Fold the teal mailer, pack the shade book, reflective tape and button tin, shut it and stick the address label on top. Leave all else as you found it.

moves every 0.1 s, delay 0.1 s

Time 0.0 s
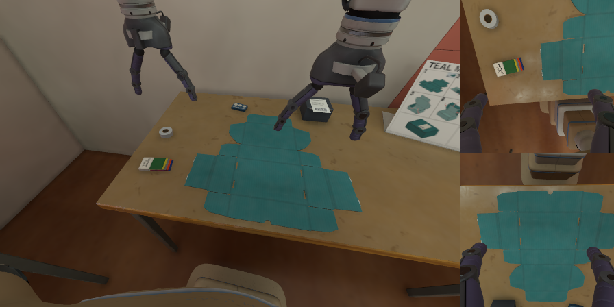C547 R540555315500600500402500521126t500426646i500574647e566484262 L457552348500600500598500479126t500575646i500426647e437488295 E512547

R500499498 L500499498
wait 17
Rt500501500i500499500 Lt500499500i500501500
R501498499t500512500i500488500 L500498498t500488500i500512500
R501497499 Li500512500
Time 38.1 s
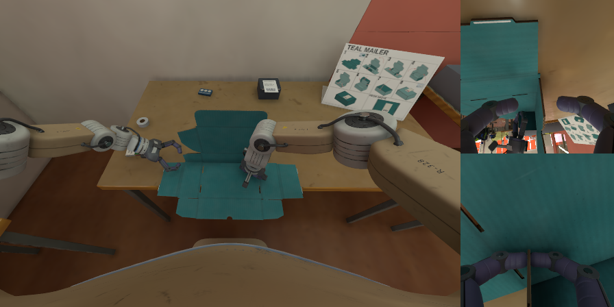C555 R519660334501597524411490545000t500482625i500498627e562564301 L447649347570571510497488599044t500531630i500470631e391560293 E500555

L526502486502499504500
L516500475504497508500
L512499468507496511500
L514499467508496513500
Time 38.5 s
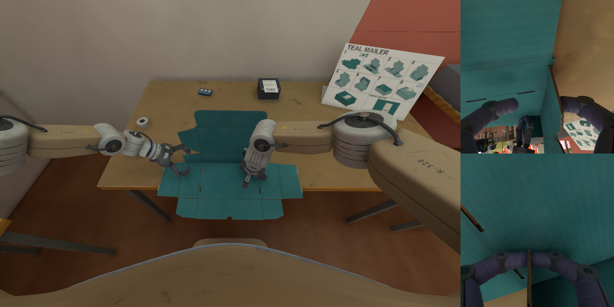C555 R519660334501597524411490545000t500482625i500498627e562564301 L456651340564575515496483598044t500531630i500470631e391559294 E500555

L520500471508496514500
L526500477509495515500e512502507
L531501483510495514500t500498500
L534501490510496512500
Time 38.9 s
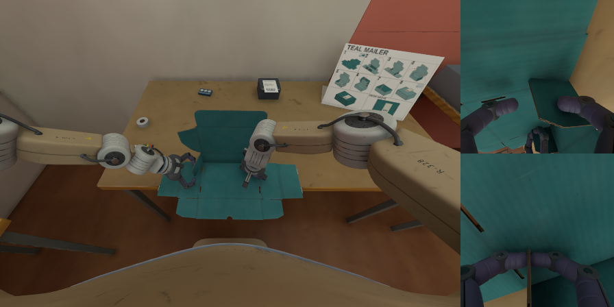C555 R519660334501597524411490545000t500482625i500498627e562564301 L464651330547583529494470595045t500532630i500470631e390556294 E500555

L536501498510497509500
L536501504510497507500
L530500509509497506500
L522495510508499506500
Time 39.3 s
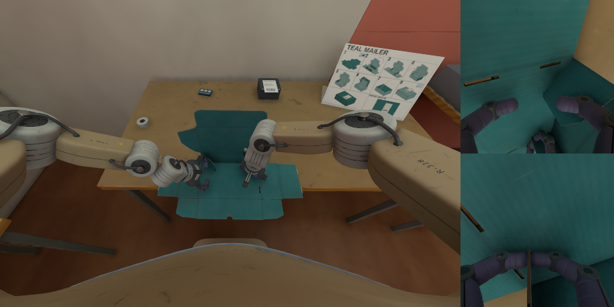C555 R519660334501597524411490545000t500482625i500498627e562564301 L476652331535583543494456590043t500530630i500470631e403560299 E500555

L511480503504504506500
L502466493500509506500
L500463481498513505500
L503471470496516503500t500501500e493474504
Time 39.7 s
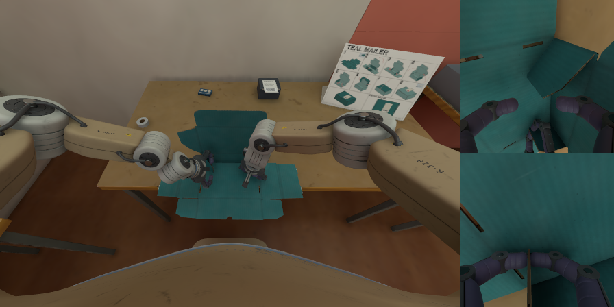C555 R519660334501597524411490545000t500482625i500498627e561564301 L480643330532584544504452588043t500530630i500470631e409557302 E500555

L510490456495519499500e493491499
L516509446495520496500
L519520441495520494500
L520522441495520493500
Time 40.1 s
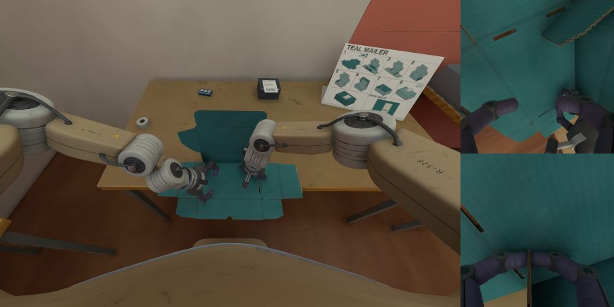C555 R519661334501597524411490545000t500482625i500498627e561564301 L485641312544585530527456586044t500530630i500470631e406553302 E500555

L518523447496518493500
L517526454496516494500
L512529471497510496500e505527490
L508531487499505497500e507523492
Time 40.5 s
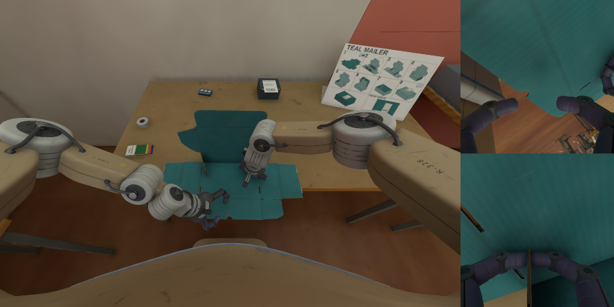C555 R519660334501597524411490545000t500482625i500498627e561564302 L492652291555582513543458580044t500530630i500470631e405566298 E500555

L505527502
L505520510
L504509517
L504501518
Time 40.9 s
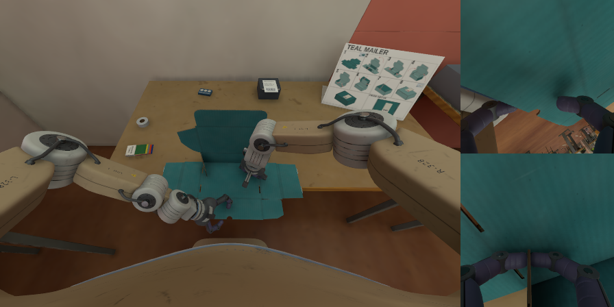C555 R519660334501597524411490545000t500482625i500498627e562564302 L494661292557581512544457579044t500530630i500470631e408572296 E500555

L503498514
hold
hold
hold
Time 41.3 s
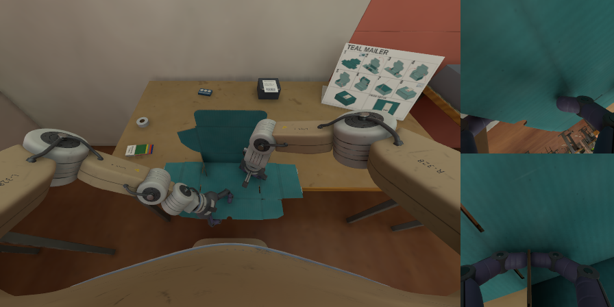C555 R519660334501597524411490545000t500482625i500498627e561564302 L495661297557581512544458579044t500530630i500470631e409572297 E500555

L502491500500495502500
L504483501500491504500
L504479503500489505500
L504479505500488505500
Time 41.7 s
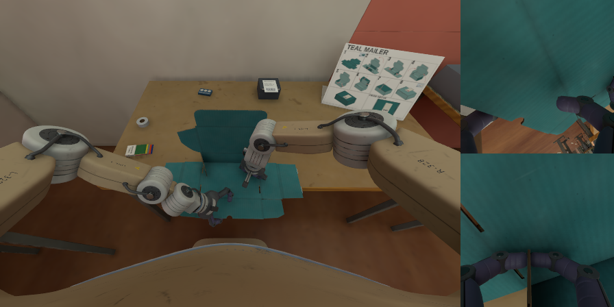C555 R519660334501597524411490545000t500482625i500498627e562564302 L495658298554583516539459582045t500530630i500469632e410570297 E500555

L505479506500487505500i500502498
L505479509500487505500i500504498
L505480511500487505500i500506497
L504481514500487505500i500508497
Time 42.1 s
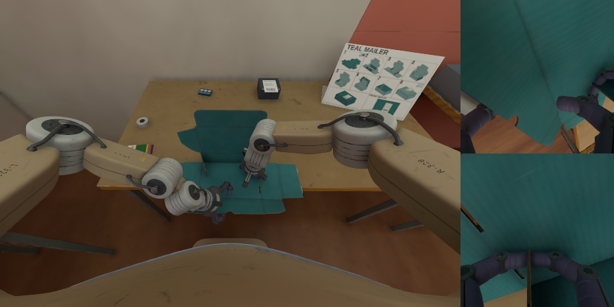C555 R519660334501597524411490545000t500482625i500498627e562564302 L496651300546586524528461588050t500530630i500464632e415567300 E500555

L504484516500487505500i500509496
L504486518500487505500i500510496
L504488519500487505500i500510496
L504490520500487505500i500510497
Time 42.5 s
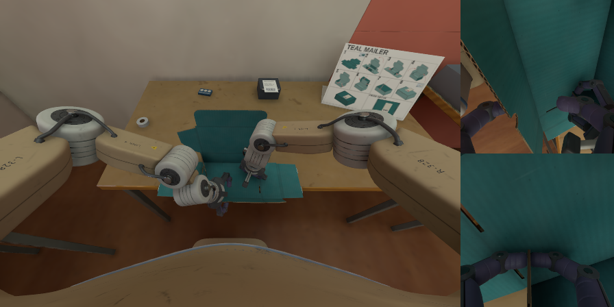C555 R519660334501597524411490545000t500482625i500498627e561564302 L496645307534589532513462592048t500530630i500466631e423563303 E500555

L504493521500488505500i500510497
L504496521500490504500i500510498
L505498522500492503500
L504501522500495502500
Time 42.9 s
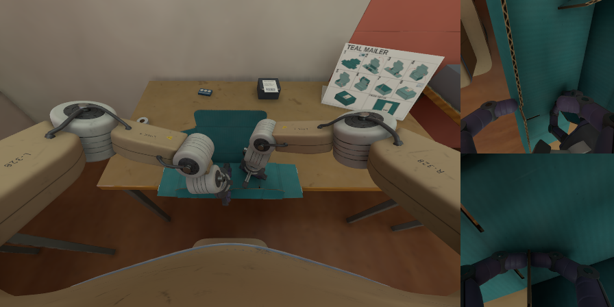C555 R519660334501597524411490545000t500482625i500498627e561564302 L497643315524590535501463593044t500531630i500470630e431560304 E500555

L505504521501497501500e508496500
L504505518e506497500
L503502506498500500500i500504500e501499500
L502498492495501498500i500502501
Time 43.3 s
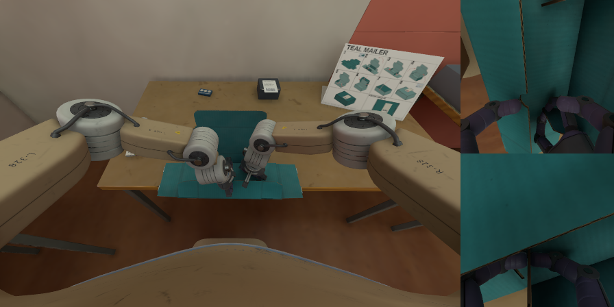C555 R519660334501597524411490545000t500482625i500498627e561564302 L499645322521591536498463593039t500531630i500475628e434559304 E500555

L500496479492501497500i500499502
L499498471490502496500i500497502
L497504468487502495500i500494503
L496507472486503494500i500495502
